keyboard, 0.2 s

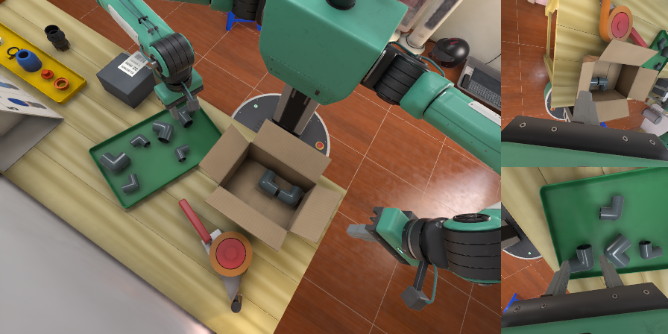R -109 677 432, 1 100 0, -77 1 -64, 50. L 275 533 81, -35 91 23, -77 -42 49, 0. Base. Camera 767, 11 92 36, 99 -12 0

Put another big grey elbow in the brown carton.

R> f28
